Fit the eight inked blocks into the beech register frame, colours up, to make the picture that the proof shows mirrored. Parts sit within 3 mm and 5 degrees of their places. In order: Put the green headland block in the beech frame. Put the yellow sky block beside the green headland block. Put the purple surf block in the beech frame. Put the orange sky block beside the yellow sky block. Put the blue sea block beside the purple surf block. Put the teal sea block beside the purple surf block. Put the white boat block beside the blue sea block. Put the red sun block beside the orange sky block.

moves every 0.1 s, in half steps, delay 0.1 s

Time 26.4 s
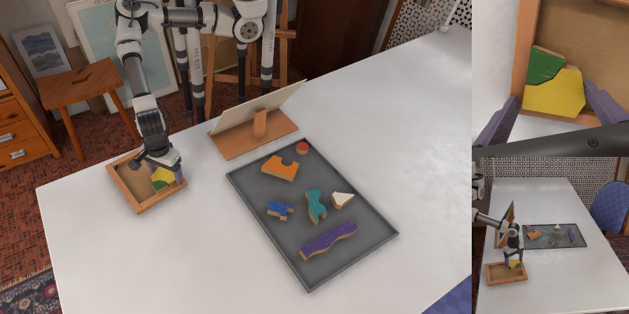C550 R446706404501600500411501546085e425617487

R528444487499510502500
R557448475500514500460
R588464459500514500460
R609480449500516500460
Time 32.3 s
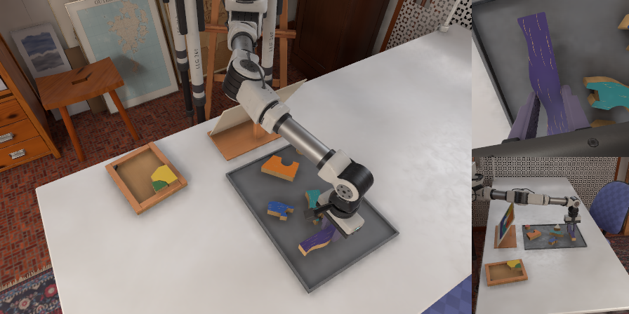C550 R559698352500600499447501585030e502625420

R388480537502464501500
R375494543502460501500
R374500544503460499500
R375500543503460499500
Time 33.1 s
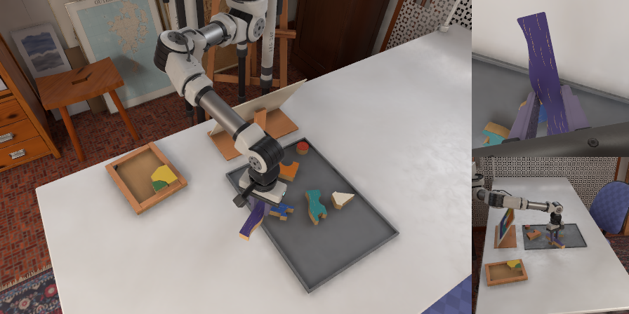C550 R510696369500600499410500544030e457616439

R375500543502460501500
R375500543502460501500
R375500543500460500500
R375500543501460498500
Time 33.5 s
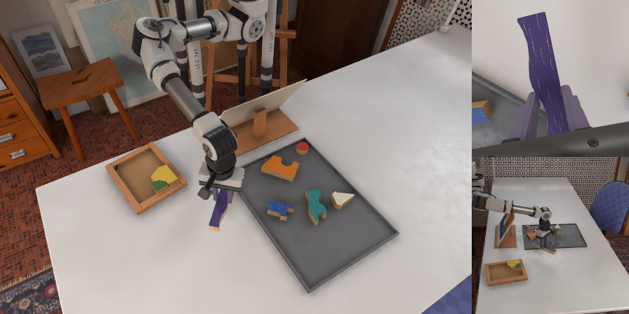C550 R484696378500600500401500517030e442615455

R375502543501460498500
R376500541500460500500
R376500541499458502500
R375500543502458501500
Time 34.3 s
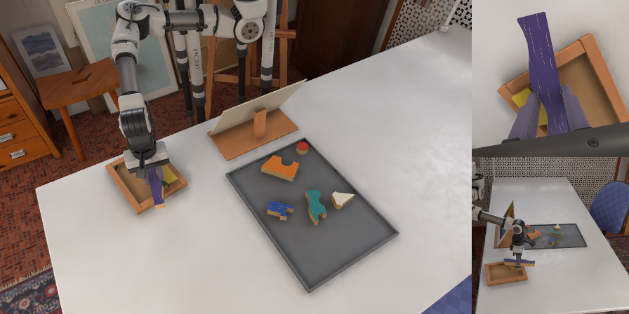C550 R433696396501600500408500460029e426619484

R408510531500460500500
R430512524500466500500
R450514518500476500500
R473510509499486502500
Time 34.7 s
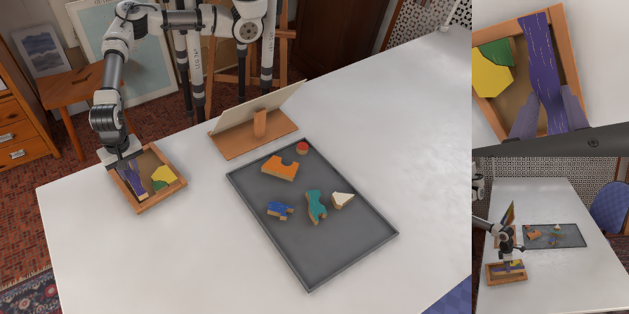C550 R418699402501600500420501440029e424622489

hold
hold
hold
hold
R501512498
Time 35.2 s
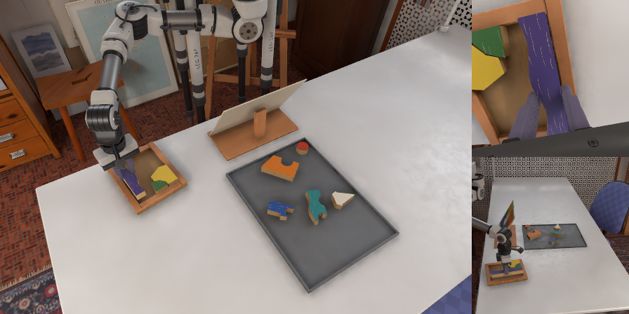C550 R417699402500600500421500438029e424623490

R502524497
R501524498
R500514500
R500508500500500500500
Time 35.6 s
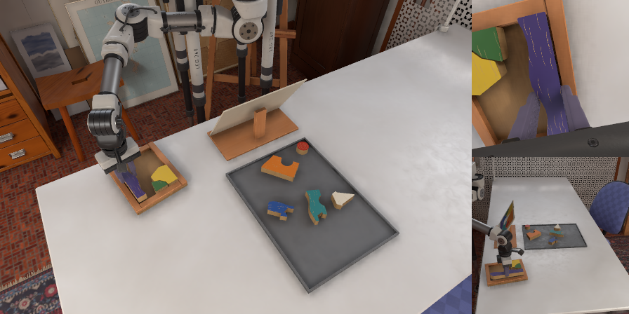C550 R417703401500600500421500438029e423625489

R500508500
R500510500
R500510500
R500510500
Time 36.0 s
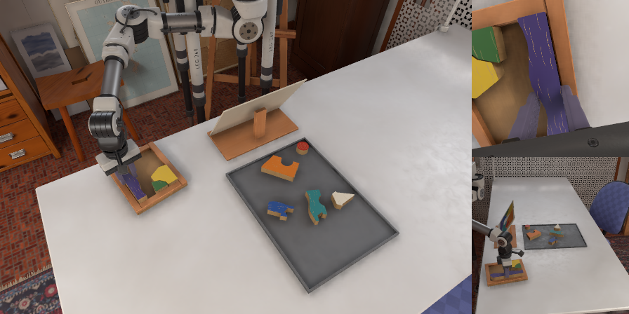C550 R417705402500600500421500438029e423626489

R498508499
R498506499
hold
hold
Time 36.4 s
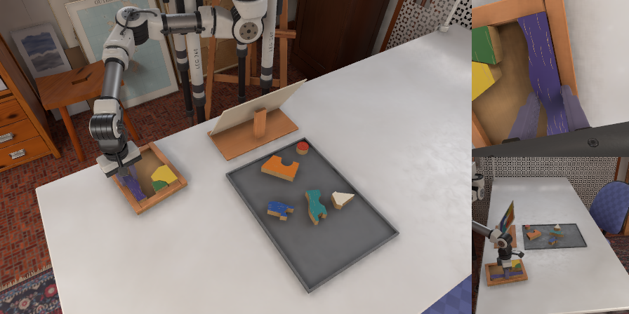C550 R417706401500600500421500438029e423626489

R500502500500500500510
R500502500500500500507
hold
hold
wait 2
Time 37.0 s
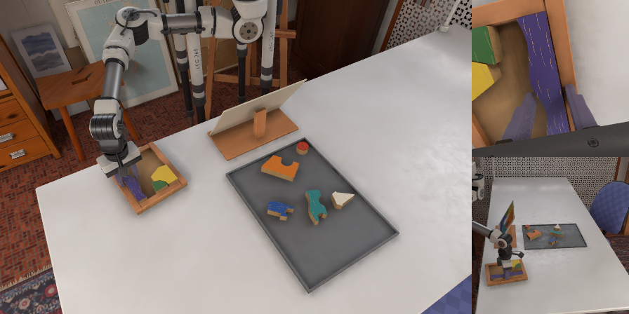C550 R417706401500600500421500438036e423626489

hold
hold
R503478499500496500500
R507456497500494500500
R529442492500492500500
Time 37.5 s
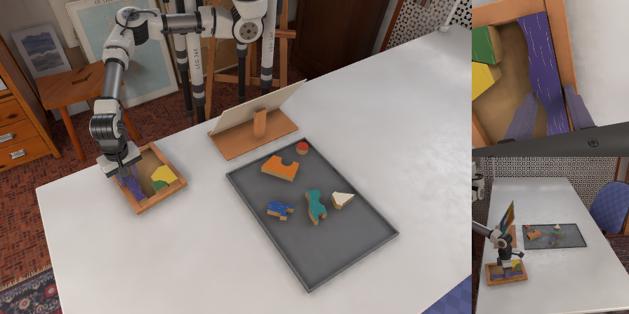C550 R417704401500600500422500437036e424624489

R555448485500490500538
R590462475501488498500
R613480466501488498500
R625492462500488500500
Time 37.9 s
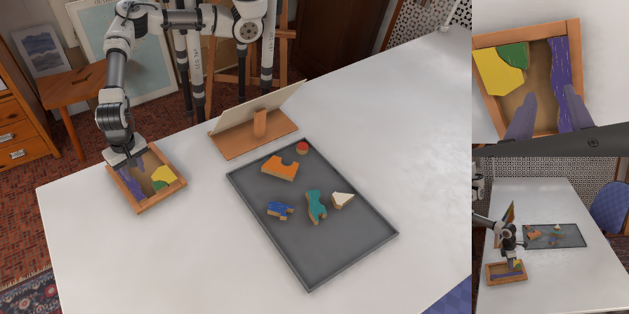C550 R430694398501600500427500432036e426619484

R627498463500488500500
R628500468500488500500
R629500474500488500500e525504440
R629500481500488500500
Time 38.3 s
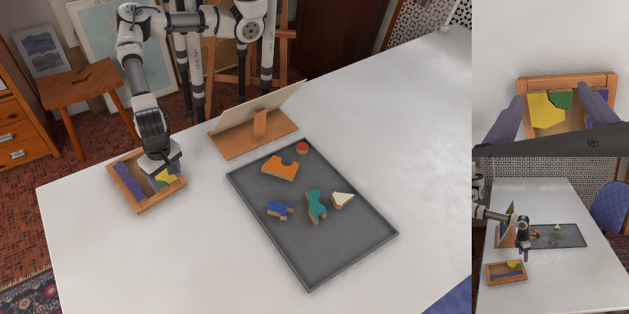C550 R456694390500600500433500426074e430618473

R630500491500488500500
R630500505500486500500
R628500519500486500500
R627500532499488497500
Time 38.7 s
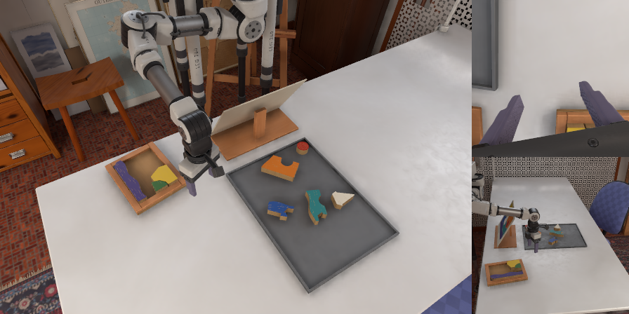C550 R483694389500600500440500420074e436617462

R623498542499488497500
R618498553500488500500
R617500559500488500500
R616502563500488500500
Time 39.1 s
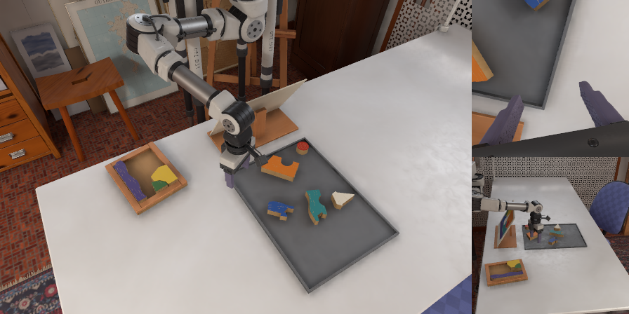C550 R508694398500600500447499415074e443615454

R612504563501488498500
R599508557501488498500
R584514547501488498500
R562520533500490500500
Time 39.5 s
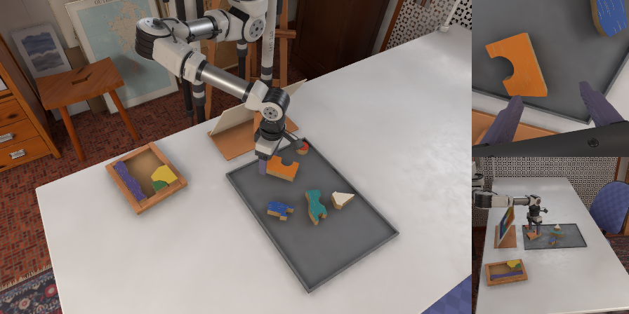C550 R530695409500600500455500411074e451614445

R542522523500492500500
R521514511
R508504505
hold
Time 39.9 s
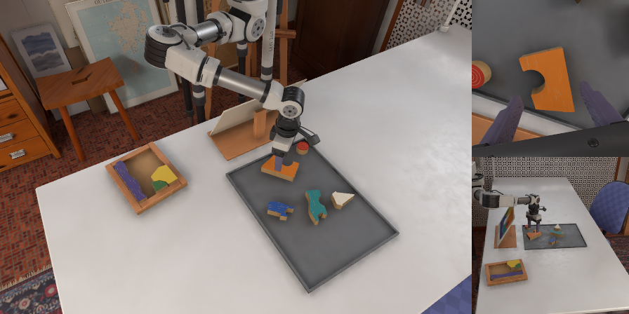C550 R537698413500600500459500409074e455616441

hold
R494520501
R491538503
R492544505
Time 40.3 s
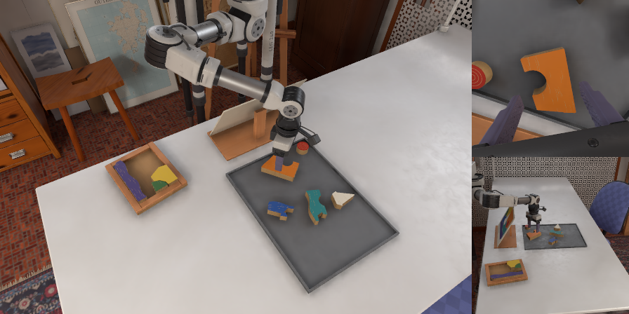C550 R537701414500600500459500409074e455618441

R499534502
R500524500
R500514500
R500508500
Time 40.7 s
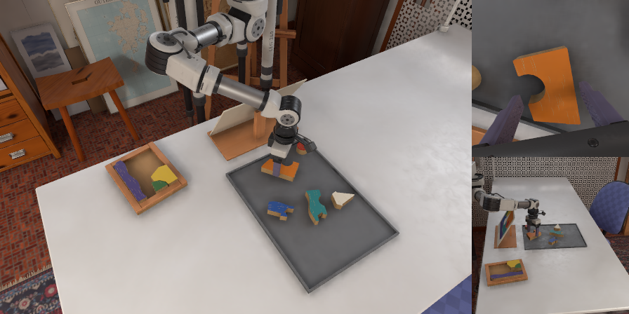C550 R536707414500600500459500409074e455620440

R500502500
hold
R500500500500500500460
R500500500500500500460
R500500500500500500460
hold
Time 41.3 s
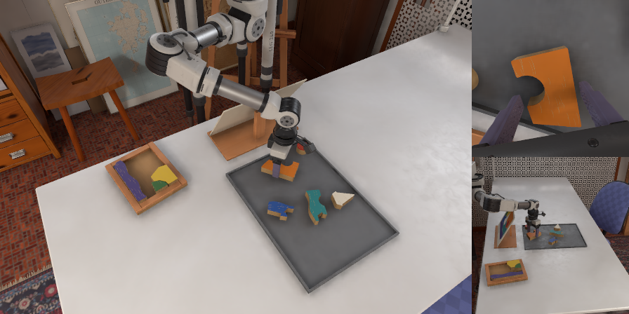C550 R536708414500600500459500409074e455621440

hold
R500500500500500500460
R500500500500500500490
R500500500500500500490
R500500500500500500490
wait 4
R500486500
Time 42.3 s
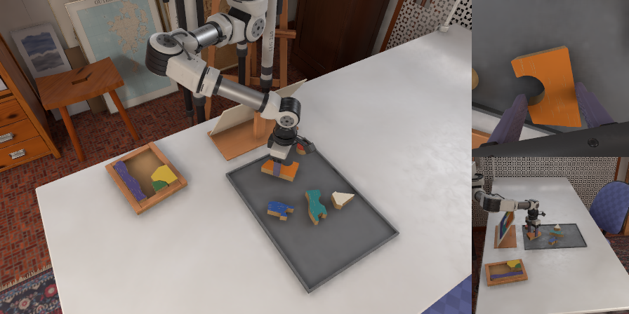C550 R536708414500600500459500409062e455621440

R498470499500502500500
R495454497500514500500
R487448491500530500500
R468456477500550500500
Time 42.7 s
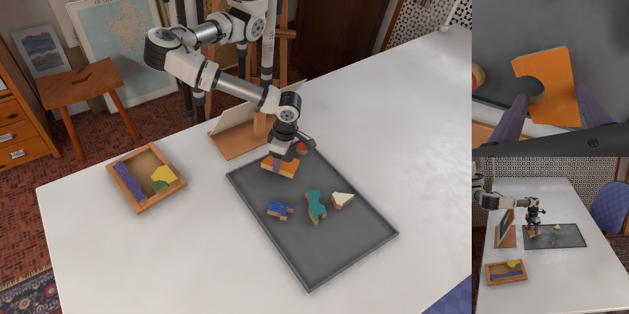C550 R535700413500600500450500413062e454616443

R447468461500566500500
R433482452502572501500
R430492450500572500500
R428498453500572500500
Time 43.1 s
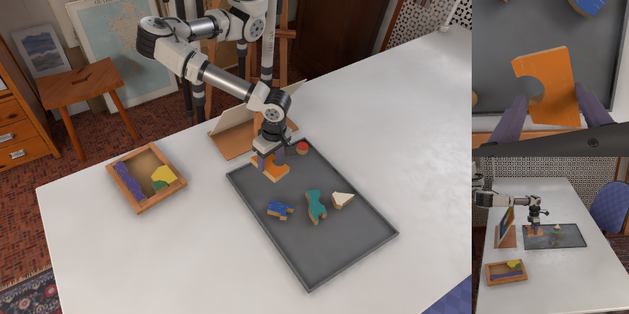C550 R523695405500600500416500447062e448613449

R426500457500574500500
R423500464500574500500
R418500476499572502500e472498536
R415500488499572502500
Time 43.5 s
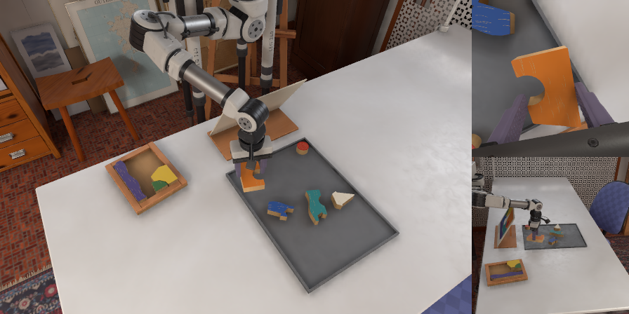C550 R507695398500600500400500496062e442612456

R414500497500572500500
R416498505500572500500
R416500512502572501500
R415500517502572501500
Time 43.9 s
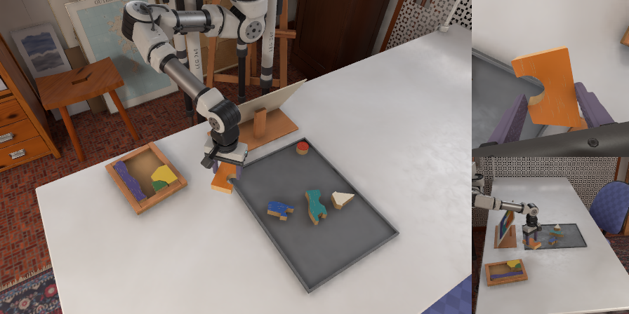C550 R489695399500600500411500546062e436610466

R416500519500572500500
R417498525499572502500e474490559
R419500529501574503500e467512562
R421500530502574501500e469516563
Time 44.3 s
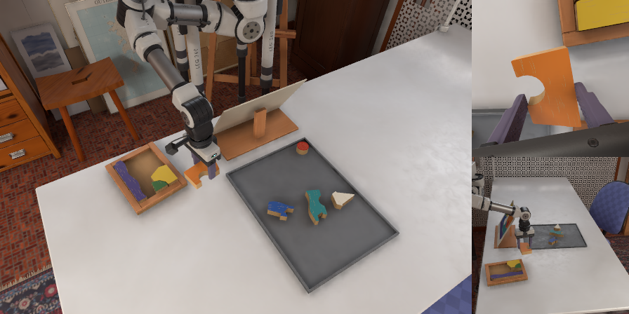C550 R473695404500600500445500584062e431609478

R421500530500572500500
R420500532500572500500
R420500532500572500500
R420500532500572500500
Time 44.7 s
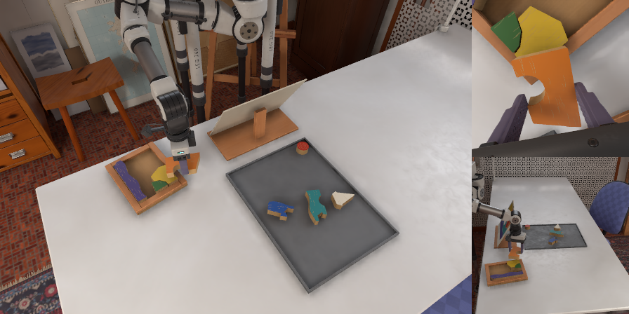C550 R456696410500600500494500600062e427608490

R420500532502572501500e487508553
R420502532502574501500e483524556
R421504530500574500500
R429508528500572500500
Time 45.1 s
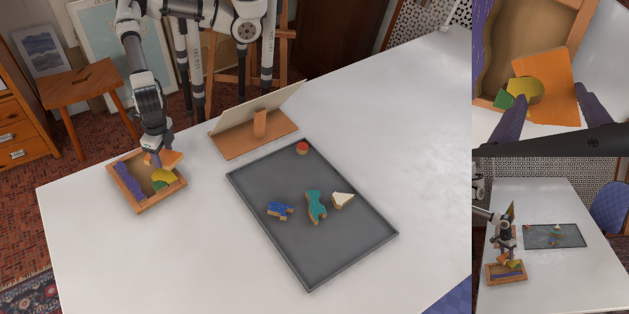C550 R440696417500600500545500589062e424610501

R440510523500570500500
R458512518500558500500
R468510513502542501500
R484506506502522501500
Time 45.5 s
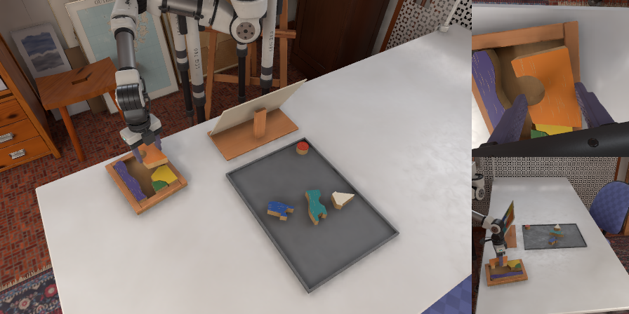C550 R430698421500600500577500564062e424609505

hold
R500500500499502502500
hold
hold
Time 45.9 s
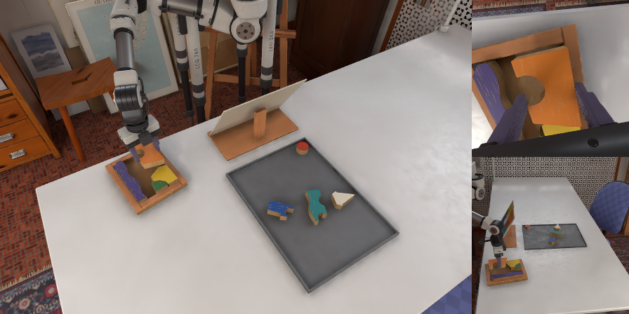C550 R430699421500600500580500561062e424609505

R500504500
R500506500499500497500
R500508500
R500506500
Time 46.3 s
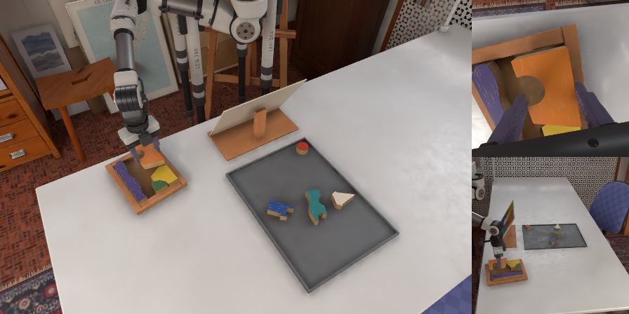C550 R430700421501600500580499561062e424610505

R500508500
R500510500
R500514500
R500516500
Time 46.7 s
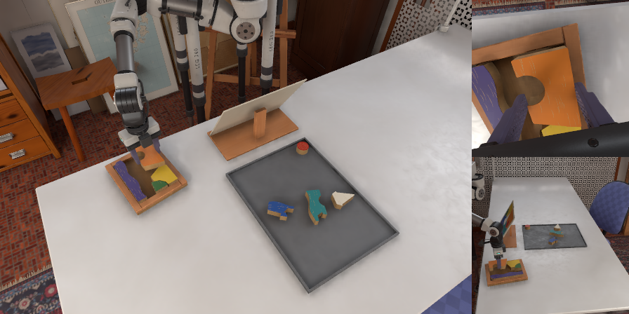C550 R430702421501600500580500561062e424611505

R500518500
R500516500
R501514503
R501512503
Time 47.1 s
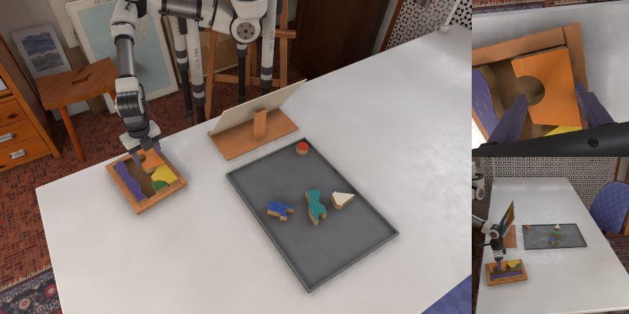C550 R430705421501600500580499561062e423613504

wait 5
R502500501
hold
hold
R502502501500500500510
R502502501500500500507
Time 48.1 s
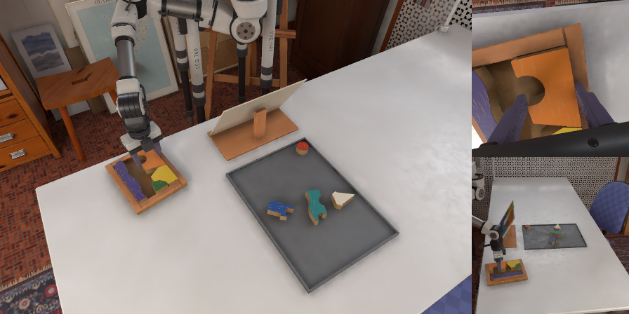C550 R430706421500600500579500561062e423613505

hold
hold
hold
hold
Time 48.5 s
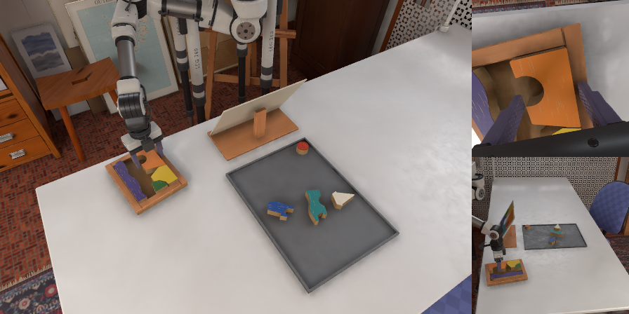C550 R430706422500600500579500561069e423613505

hold
hold
R502478501500488500500
R507456497500472500500
R526444489500454500500e506482499
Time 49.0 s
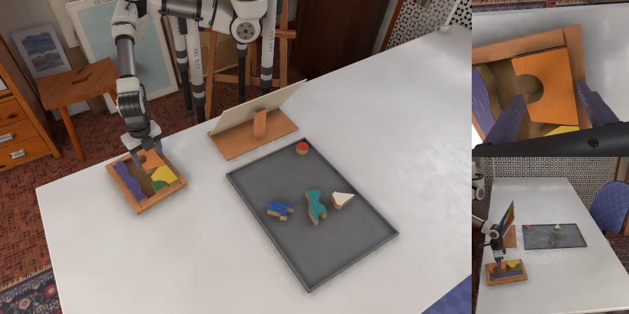C550 R430702422501600500574500567069e424611505

R552448474500442500517e505486482
R584464462500436500500e507492457
R605480451500436500500e509498434
R617494447500436500500e512508419
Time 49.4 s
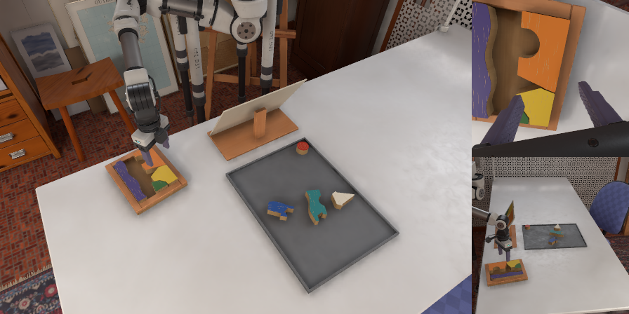C550 R445694414500600500539500592086e425609498

R620498444500436500500
R619500446500434500500
R619500446500434500500
R619498446500436500500
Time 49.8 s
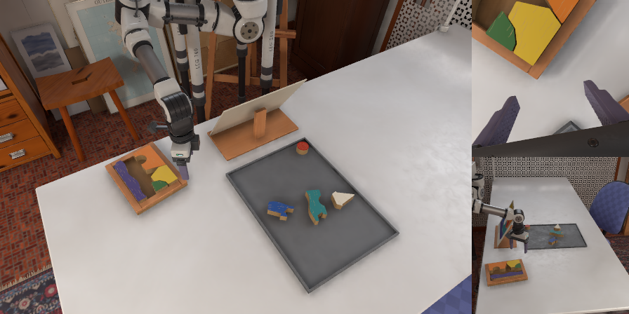C550 R470694403500600500494500600086e429611479

R619500446498436499500
R619500446498436499500
R619500446500436500500
R619500446500436500500
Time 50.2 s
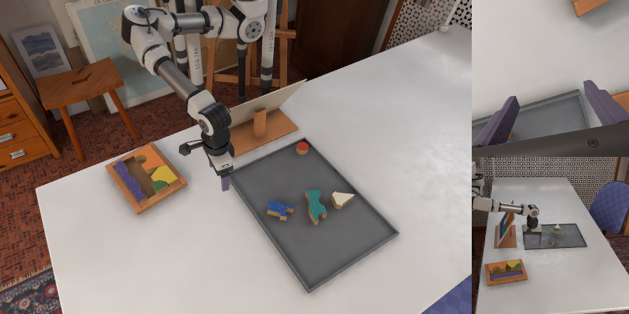C550 R494694391500600500450500587086e439614459

R619500446498436499500
R619502446498436499500
R615502448500434500500
R603508455500434500500
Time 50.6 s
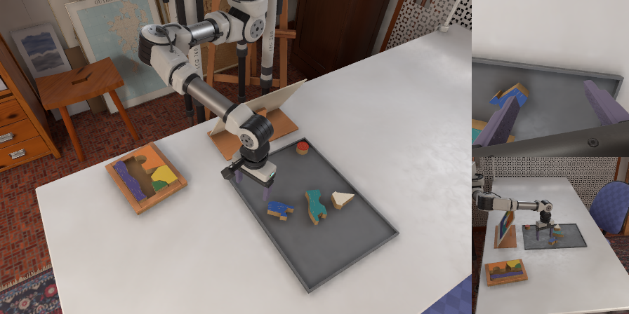C550 R518694380500600501417499555086e454619441

R587514461498438499500
R565522470498450499500
R542524479498462499500
R521516490498480499500
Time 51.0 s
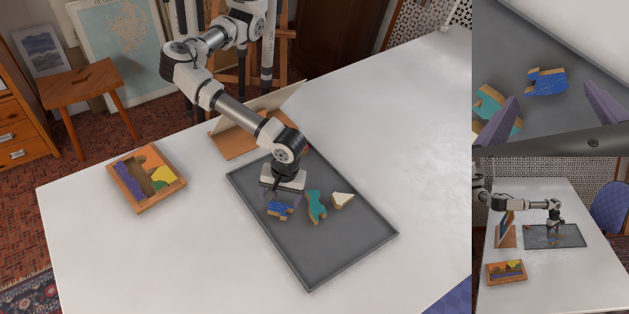C550 R532698374500600500402500521086e466623432

R507506497500492500500
hold
hold
hold
hold
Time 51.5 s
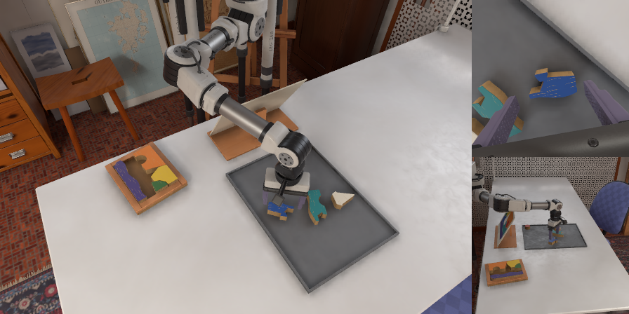C550 R533699373500600500402500518086e467624432

hold
R498498499
hold
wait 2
R501520506
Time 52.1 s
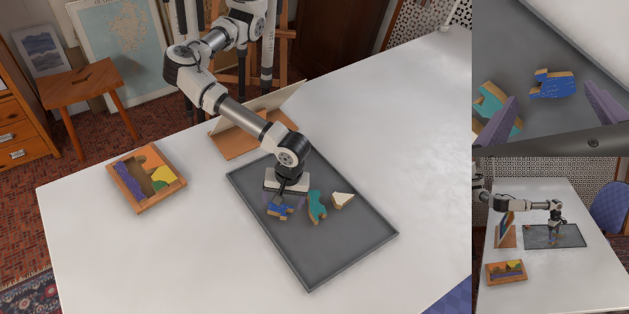C550 R533698373500600500402500518086e467624432

R502538508
R500542507
R501532503
R500524500
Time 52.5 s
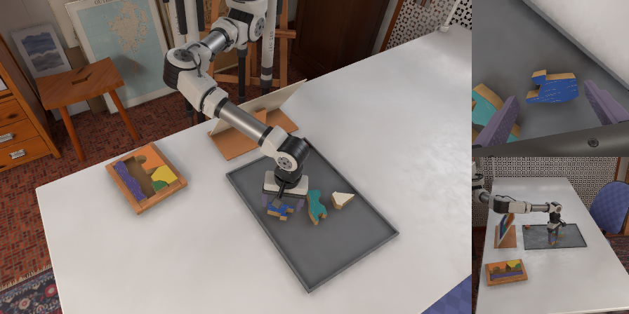C550 R533705374500600500402500518086e466627431

R500516500
hold
R500502500
hold
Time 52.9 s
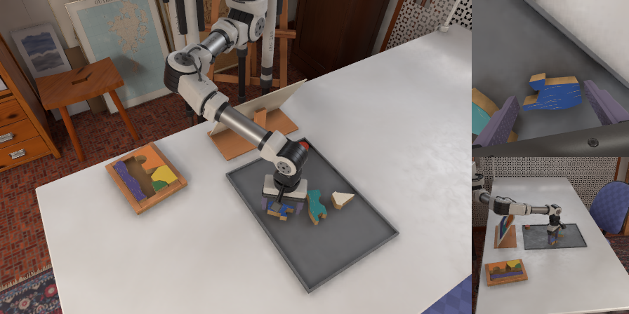C550 R533708374500600500402500518086e467628431

R500500500498500499460
R500500500498500499460
R500500500500500500460
hold
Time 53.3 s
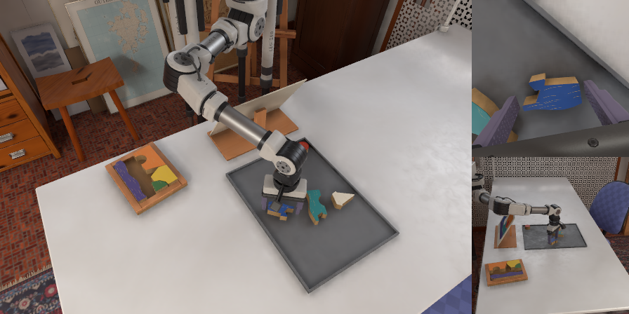C550 R533708374500600500402500518081e466628431

R500500500500500500460
R500500500500500500490
R500500500500500500490
R500500500500500500490
hold
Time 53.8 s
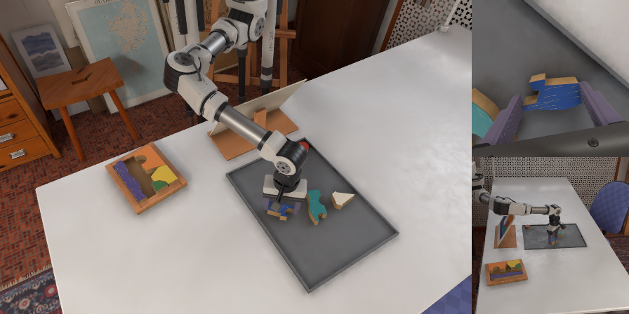C550 R533708374500600500402500518073e466628431

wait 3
R500482500
R497464501500498500500
R486446503500488500500
R468446505500472500500
